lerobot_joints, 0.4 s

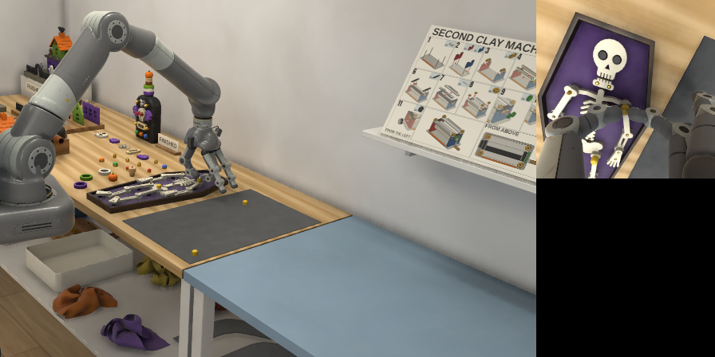R joints -26 37 -11 90 -9 63 58, 633 185 35, 0 0 -100, 45 -89 0, 7, tips 0 -17 158, 30 111 168, 0 14 160, -30 111 167. Torso joints 646. Base. Camera -275 -1666 786, 50 80 -34, 86 -51 7
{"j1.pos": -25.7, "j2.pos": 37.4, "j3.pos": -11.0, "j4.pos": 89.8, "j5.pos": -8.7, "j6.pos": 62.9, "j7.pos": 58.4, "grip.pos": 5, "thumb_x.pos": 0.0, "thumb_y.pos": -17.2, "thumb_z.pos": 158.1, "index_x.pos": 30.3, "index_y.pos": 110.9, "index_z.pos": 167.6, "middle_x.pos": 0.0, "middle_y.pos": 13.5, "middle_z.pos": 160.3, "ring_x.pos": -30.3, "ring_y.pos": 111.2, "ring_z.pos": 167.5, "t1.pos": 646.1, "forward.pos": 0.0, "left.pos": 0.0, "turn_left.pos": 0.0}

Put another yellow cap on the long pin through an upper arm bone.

{"j1.pos": -25.7, "j2.pos": 37.3, "j3.pos": -11.0, "j4.pos": 89.9, "j5.pos": -8.7, "j6.pos": 62.9, "j7.pos": 58.4, "grip.pos": 7, "thumb_x.pos": 0.0, "thumb_y.pos": -20.2, "thumb_z.pos": 158.1, "index_x.pos": 30.3, "index_y.pos": 110.9, "index_z.pos": 167.7, "middle_x.pos": 0.0, "middle_y.pos": 15.6, "middle_z.pos": 160.4, "ring_x.pos": -30.3, "ring_y.pos": 110.8, "ring_z.pos": 167.7, "t1.pos": 646.1, "forward.pos": 0.0, "left.pos": 0.0, "turn_left.pos": 0.0}
